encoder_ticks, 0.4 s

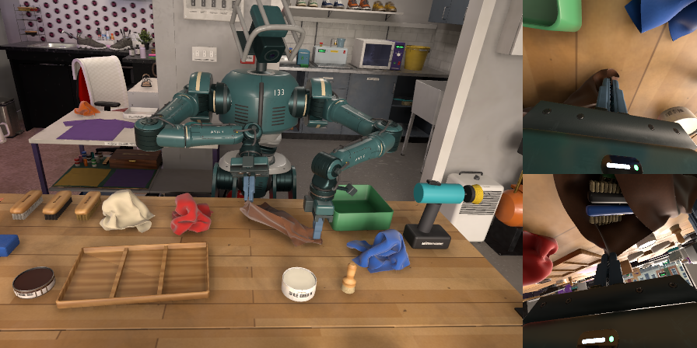R joints 82 22 -93 125 33 -100 110, 446 -33 101, 75 -1 -66, 13 98 13, 2. L joints 84 33 -90 85 86 -87 -38, 517 160 33, -1 0 -100, 100 0 -1, 3. Torso joints 394. Base. Camera 1350 -55 604, -90 5 -43, 3 100 6
2976,2299,990,3475,2419,906,3297,2,3002,2429,1029,3018,3022,1059,1613,3,394,0,0,2048

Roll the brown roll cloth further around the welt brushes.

2976,2298,990,3474,2420,904,3298,0,3002,2429,1029,3017,3021,1059,1613,0,394,0,0,2048
